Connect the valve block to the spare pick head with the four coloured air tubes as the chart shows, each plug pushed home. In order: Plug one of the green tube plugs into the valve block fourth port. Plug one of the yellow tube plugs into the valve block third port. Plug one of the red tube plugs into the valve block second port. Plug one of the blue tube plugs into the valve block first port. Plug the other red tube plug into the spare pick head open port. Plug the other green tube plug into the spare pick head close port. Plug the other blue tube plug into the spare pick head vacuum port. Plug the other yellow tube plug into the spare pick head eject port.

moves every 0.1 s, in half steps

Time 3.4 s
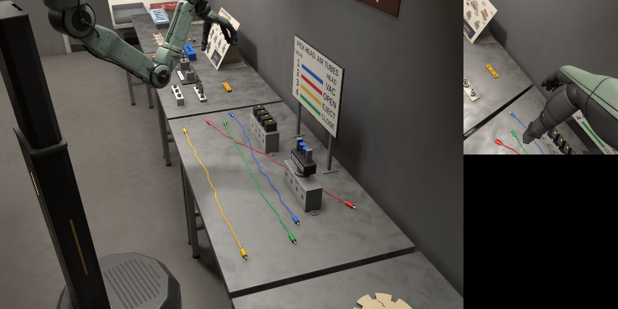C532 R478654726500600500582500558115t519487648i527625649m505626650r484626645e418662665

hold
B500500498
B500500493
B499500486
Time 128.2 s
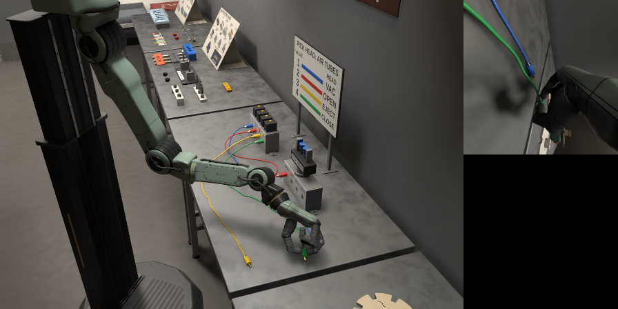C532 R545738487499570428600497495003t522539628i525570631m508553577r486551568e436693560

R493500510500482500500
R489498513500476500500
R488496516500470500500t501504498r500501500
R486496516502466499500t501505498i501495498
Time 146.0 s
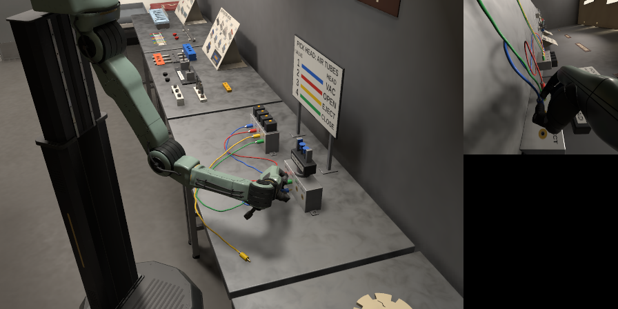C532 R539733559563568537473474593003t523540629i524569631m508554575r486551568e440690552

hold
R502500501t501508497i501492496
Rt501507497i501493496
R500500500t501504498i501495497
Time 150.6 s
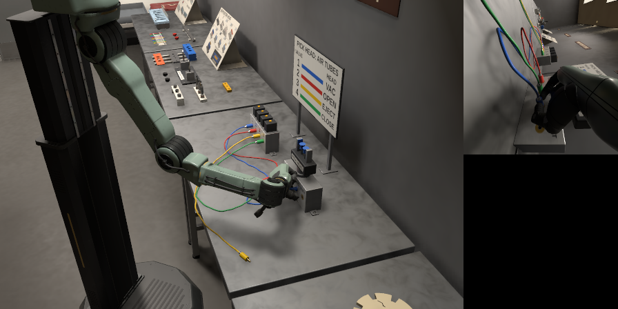C532 R546732562563568537473474593004t524538629i525569631m508554576r486551568e446686551

Rt500499500i500501500
Rt500499500i500501500
R496490499t500494501i499505499m500500501r500500501
R489478497t499491499i499510499m500499506r500498506
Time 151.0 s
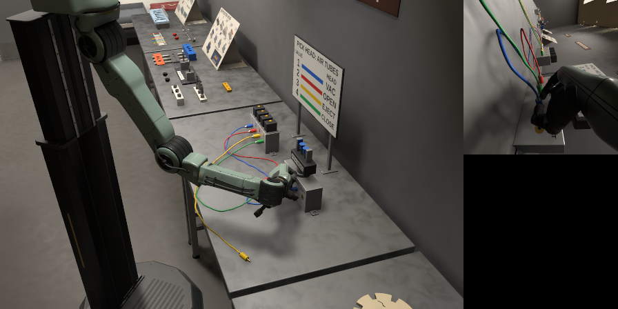C532 R545731561563568537473474593008t524535629i524571631m508554576r486551568e446687551

R476462490498504501500t499494500i499509500m500500507r500499506
R468448482498508501500t498499499m500500507r500499507
R461454472496518501500t499503500m499500506r500499506
R455468459494528502500m499499505r500499505
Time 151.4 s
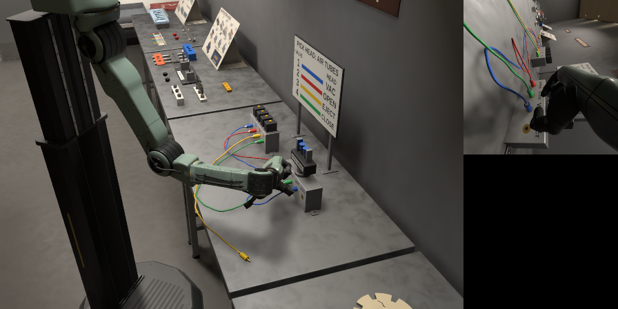C532 R539722557565569531481476595017t523531629i523580631m508554585r486549576e437691553

R452482449494532502500m500499504r500499503
R455490442494534502500m500499503
R453496436494534502500
R451500431494534502500
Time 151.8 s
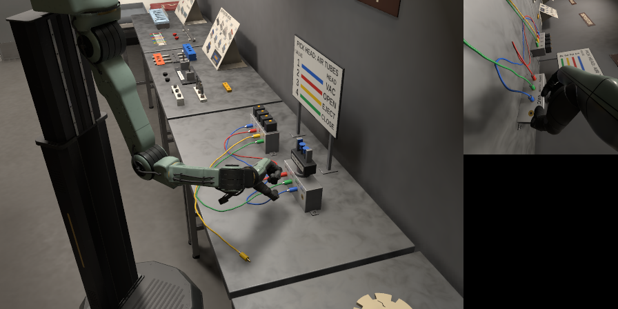C532 R528719543569571510506481598015t522532629i523580631m508552589r486548579e423697557

R451504429492534502500
R450506427492536502500
R450506425492536502500
R450508425492534502500
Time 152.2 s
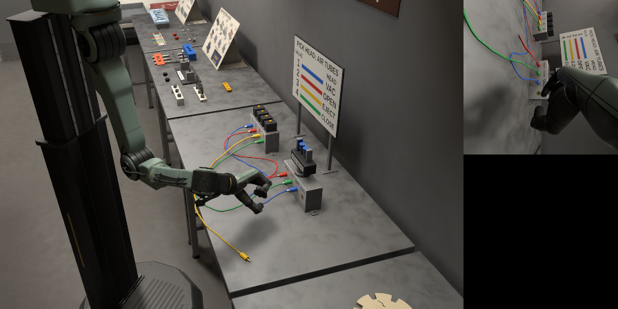C532 R517720526568572488532486594015t522532629i523580631m508552590r486548579e413700562

R452512426492534502500
R456514427490536503500
R459516430490536503500
R461518434492536502500
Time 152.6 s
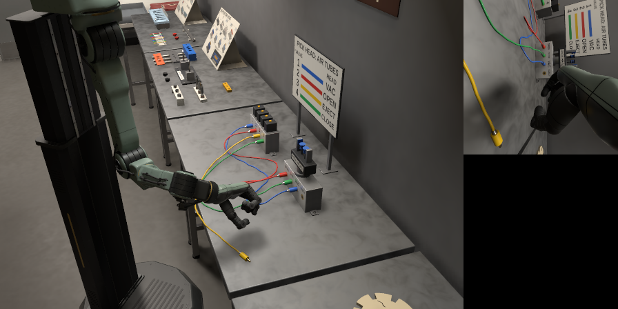C532 R507723509561572466556491583015t522532629i523580631m508552590r486548579e406701566

R467522441492536502500
R472528446490534503500
R481540455492528502500
R491548467494520502500
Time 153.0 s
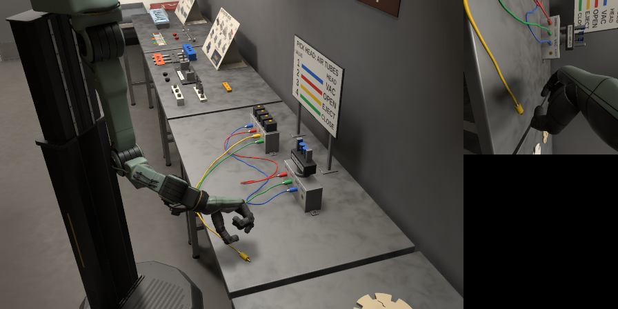C532 R500729496549571449574496567015t522532629i523580631m508552590r486548579e402702570

R498542480496512501500
R502530491
R501516498
hold
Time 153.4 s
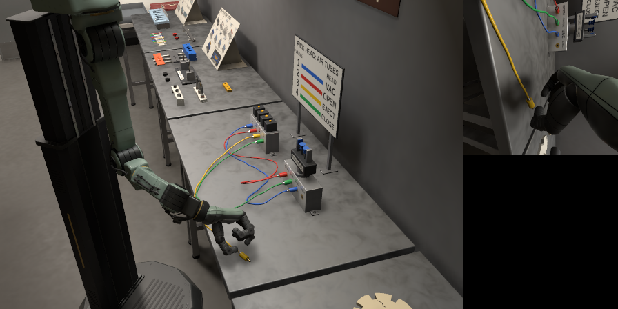C532 R500736493546570446578497563015t523532629i523580631m508552590r486548579e402702571

hold
R502508499
R503516497
R502526493
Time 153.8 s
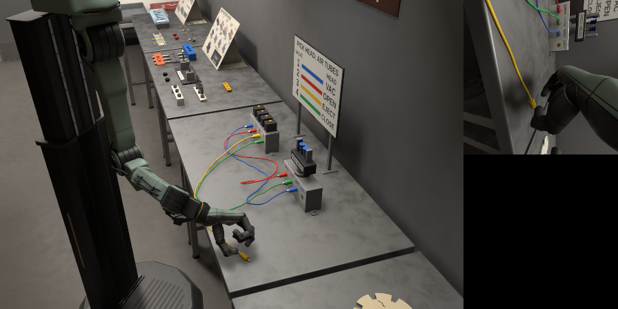C532 R500738493546570446578497563015t523532629i523580631m508552590r486548579e402702571

R502534491
R501530496
R500520500
hold
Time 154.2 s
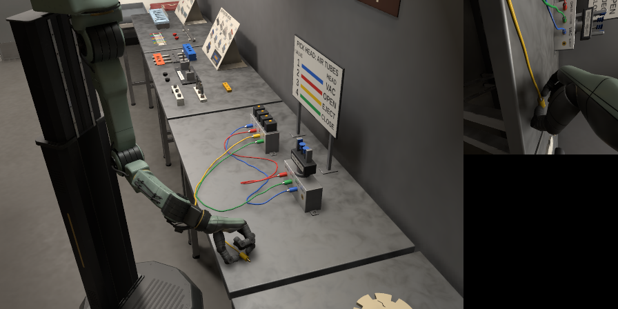C532 R500744491546570446578497563014t522533628i523580631m508552590r486548579e402702570

R500504500
R500504500
hold
Rt501501501i500498500
Rt500504501i500495500
hold
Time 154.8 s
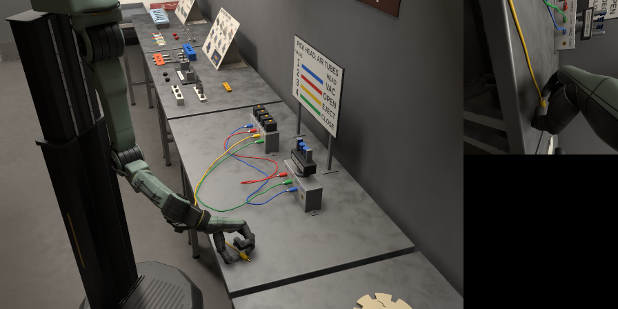C532 R500744491546570446578497563012t522534629i523579631m508552590r486548579e402702570

Rt501504500i501495500
Ri501495500
Ri501495500
Rt500502500i500495500
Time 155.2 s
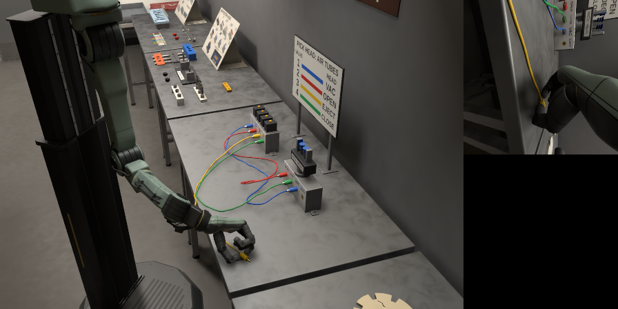C532 R500744491546570446578497563006t522538629i524574631m508552590r486548579e402702570

Rt500502500i500495500
Rt500503500i500495500
Rt500503500i500498500
Rt501501499i501497499m500500499
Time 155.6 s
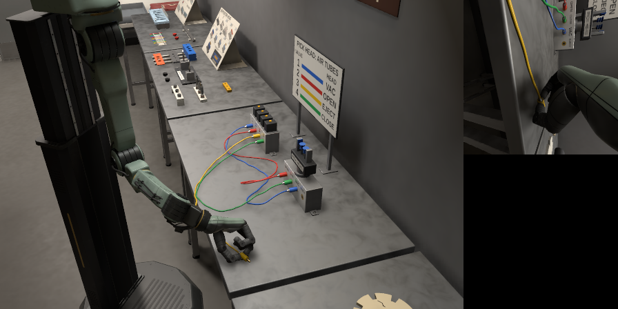C532 R500744492546570446578497563003t522540629i524571631m508552590r486548579e402702570

Rt501504497i501494497m500500496r500500497
R500504500t501507496i502492495r500500496
R500492500m500500496
R498480501t501508497i502491496m500500496r500500497
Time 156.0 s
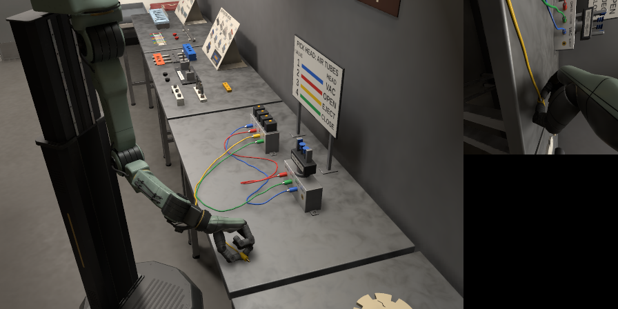C532 R500743492546570446578497563002t522540628i525570630m508552585r486548576e402702570

R500470500t501507498i501493497m500500496r500500497
R500472500t500504499i500495499m500500496r500500497
R500482500t500503499i500496499m500500496r500501497
Rm500500496r500501497
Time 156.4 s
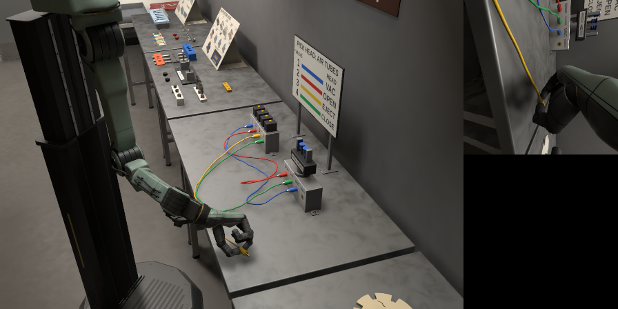C532 R500738492546570446578497563002t522540628i524570631m508552580r486549572e402702570

Rm500501497r500501497
Rr500501498
R500500500500498500500
R504500505500496500500r500502499
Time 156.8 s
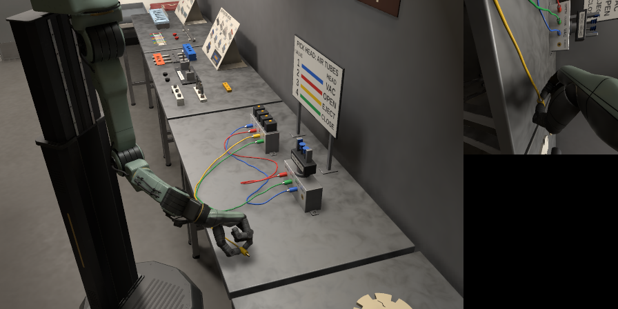C532 R500738492547570446577497564003t522540628i524570631m508553577r486550569e403702570

R508498512500490500500
R513496523500482500500
R519494532500476500500
R524494539500468500500i501496498
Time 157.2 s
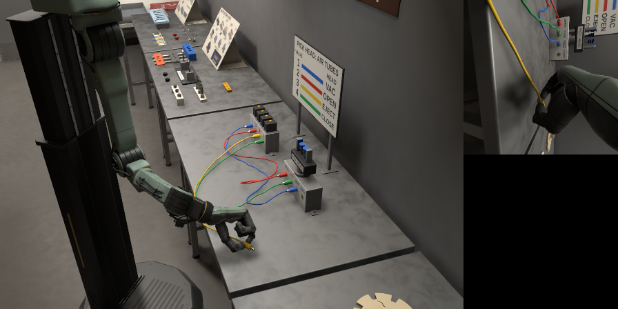C532 R504737498554570454567498575003t522540628i524570631m508553577r486552568e404702568

R528492546502464499500t501505498i501495497m500501499
R530490548502462499500i501494497r500500499
R530492548500462500500t501506497i501493496
R532492547502462499500t500507497
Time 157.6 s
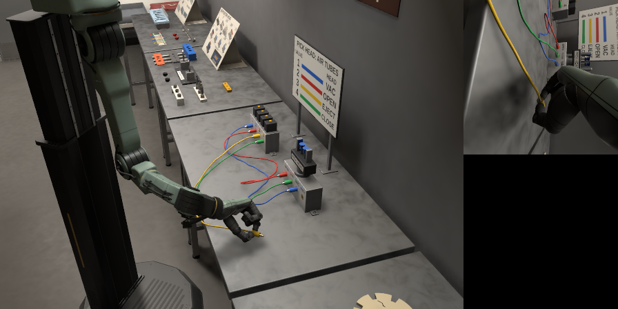C532 R511735509566570471543498590003t523540628i524570631m508554576r486552567e409701563

R533492549504462501500t501508497i502492496
R535490550506462500500
R538492554509464502500t501509496i502491495
R541492557513464501500
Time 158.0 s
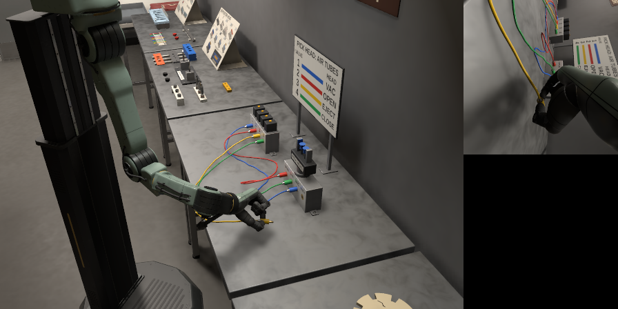C532 R519733522570571494516493599003t522540628i525570631m508554576r486552567e417698557

R541492557515464500500
R543492556515466500500
R544492558515466502500
R546492560517466501500
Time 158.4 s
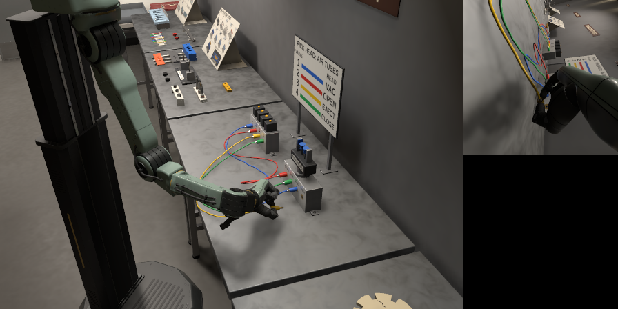C532 R529731537568570520489482598003t522540628i525570631m508554576r486552567e429694550

R547494557515468500500
R551502548511474501500
R552508537509484502500
R542510523504492501500
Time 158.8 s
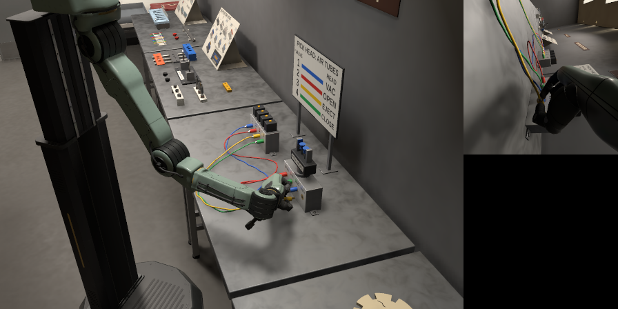C532 R540732547563568537473474593003t522540628i525570631m508554576r486552567e444685545

R528510511
R513504502
R504500499t501507497i501492496
Rt501507498i501493497
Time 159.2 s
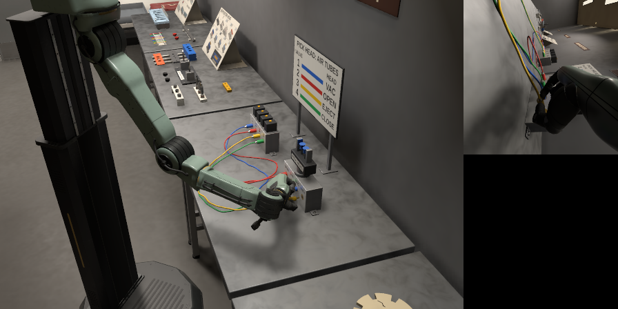C532 R543733548563568538473474593003t523540628i525570631m508554576r486552567e448683544

Rt501504499i500495498m500500499
hold
Rm500499500
Rr500500501
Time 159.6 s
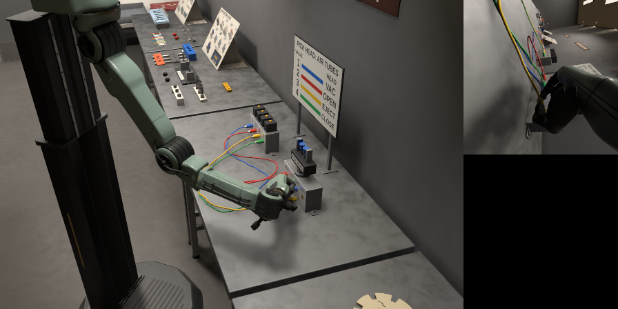C532 R543733548563568537473474593003t523540629i524570631m508554576r486552568e448683544

hold
hold
R504498501
R507496502
R507496502
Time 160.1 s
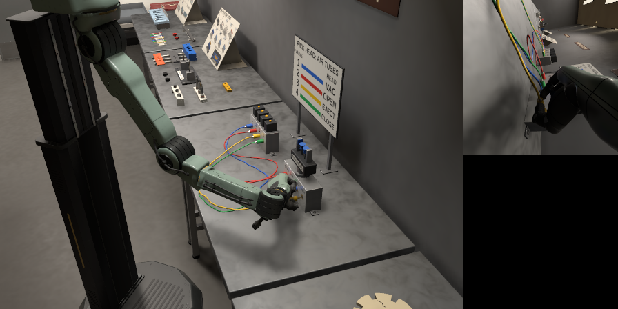C532 R544733548563568537473474593003t523540629i524570631m508553576r486552568e449682544

R507500502
R507500502
R507500502
R507498502
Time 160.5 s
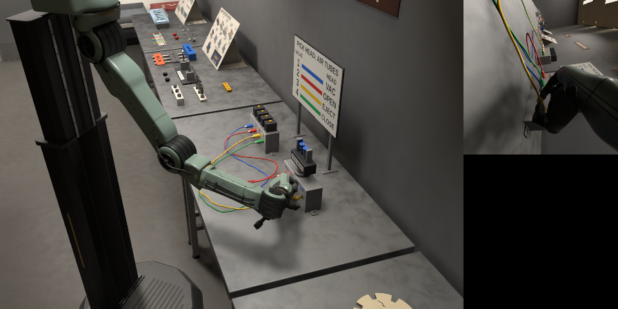C532 R545733549563568537473474593003t523540629i524570631m508553576r486552568e450682544

R507498502
R504500501
R504500501
hold
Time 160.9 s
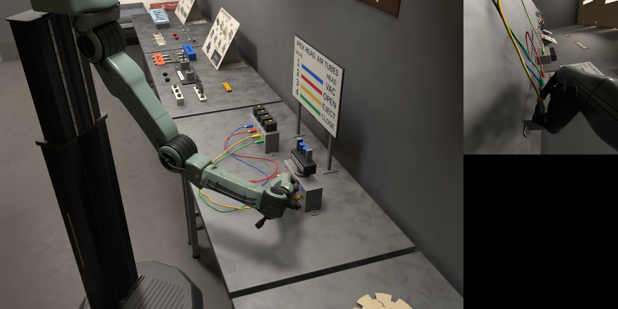C532 R546733549563568538473474593002t523540629i524570631m508553576r486552568e451681543

Rt500505498m500500501
Ri501494497
Rt500506497i501493496m500501500r500500499
Rt500509496i502491495
R507500502t501515493i503486492m500500501r500500501
R509500504t502520490i504482489m500500501r500500501
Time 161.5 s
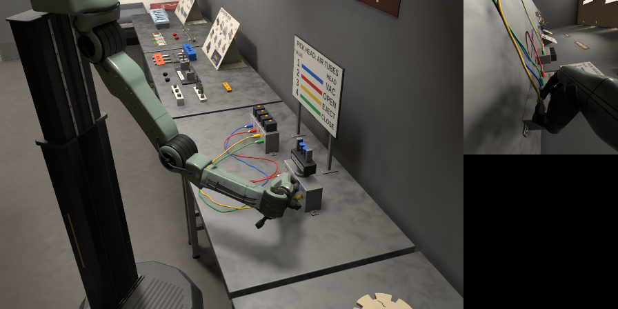C532 R546733549563568537473474593003t523540629i525569631m508554576r486552568e451681543

R511500503
R511500503i503481488m500500499r500500499
R511500501
R511500503
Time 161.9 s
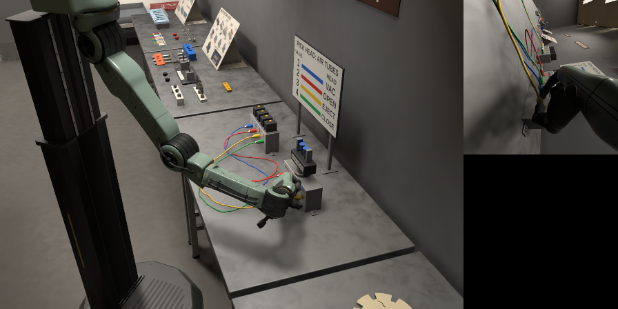C532 R547733549563568537473474593002t524540629i526569631m508554576r486552568e453680543

R512500505
R514500504
R516500506
R519500507
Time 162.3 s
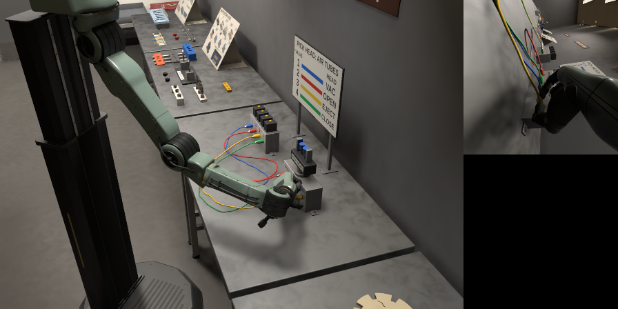C532 R548732549562568537473474593002t524540628i527569631m508554576r486552568e453679543

R521502507
R518502505
hold
R514500504
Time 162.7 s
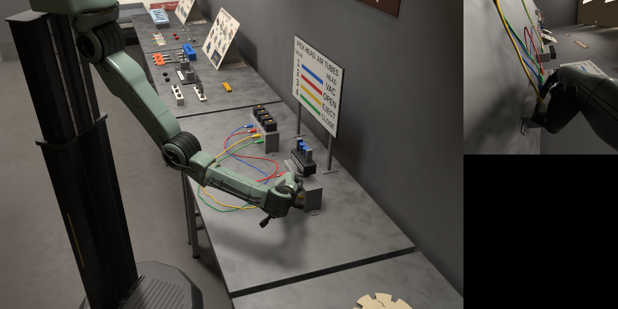C532 R549733550563568538473474593002t524540628i527569630m508554576r486552568e454678543

hold
hold
R505500503t500510495i500490495
R498500501t499500500i500499500
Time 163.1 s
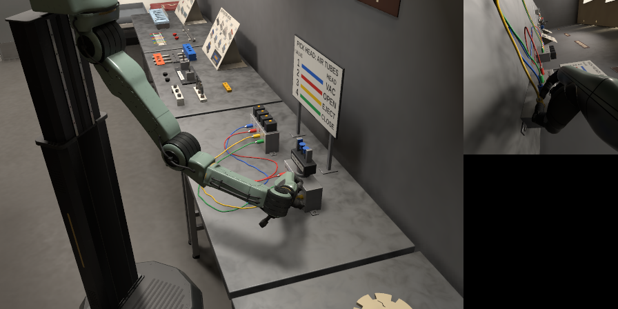C532 R549733550563568537473474593002t524540629i526569631m508554576r486552568e454679543

R498500499t500499500i500501500
hold
Rt500499500i500501500
R498498501t500499500i500501500
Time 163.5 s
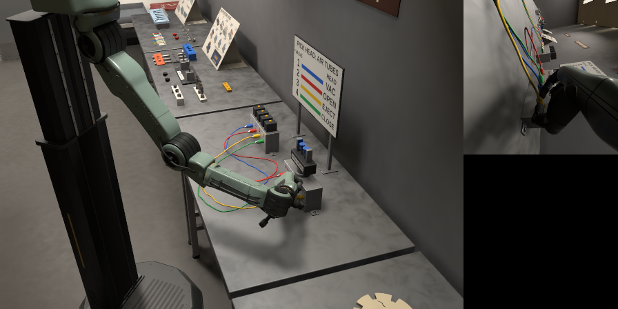C532 R549732550563568537473474593005t524538629i527571631m508554576r486552568e453679543

R496490499t500494501i500505499m500500501r500500501
R489480499t499492500i498510499m500499506r500498505
R479464493t499494500m500500507r500497508
R466452491499502498500t499498499i497504500m500500507r500497508
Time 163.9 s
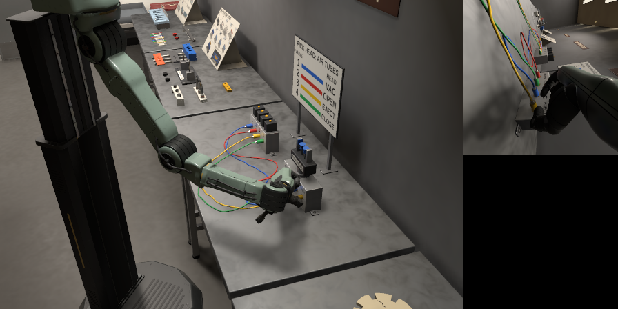C532 R545726548563569537473475593017t523531629i525580630m508553582r486549574e450682544

R451448487501504498500t499501500m500500507r500499506
R437452484501504498500m500499506r500500504
R426456481501506498500
R419462479501506498500
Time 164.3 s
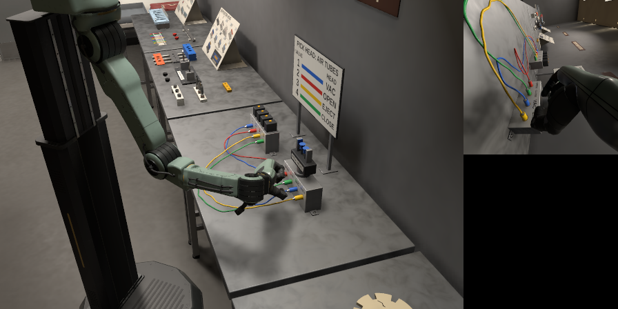C532 R531716544566567534477475594015t522532629i523580630m508552589r486548579e438689547

R424468482501506496500
R437474484501506496500
R456482490
R473490493502500499500
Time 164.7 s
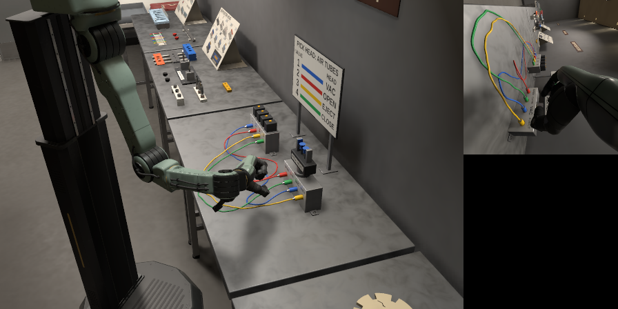C532 R518710541569566531480476595015t522532629i523580630m508552589r486548579e427694550

R488496495
hold
hold
hold
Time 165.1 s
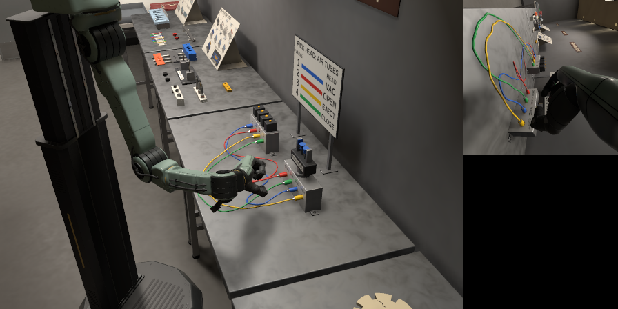C532 R517710541569565532480475595015t522532629i523580630m508552589r486548579e426695550

hold
hold
hold
hold
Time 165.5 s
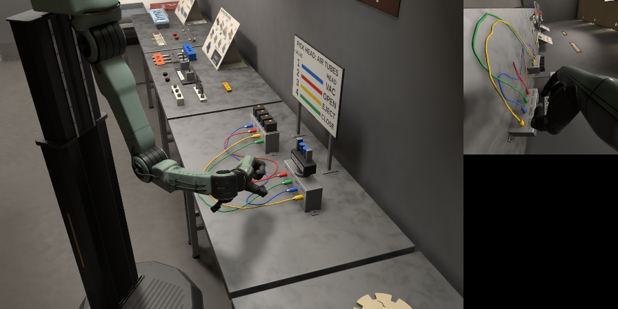C532 R517710541569565532480475595015t522532629i523580630m508552589r486548579e426694550

hold
hold
hold
hold
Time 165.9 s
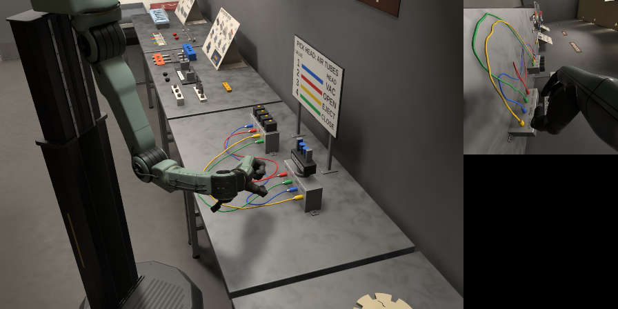C532 R517710541569565532480475595015t522532629i523580630m508552589r486548579e426694550

done
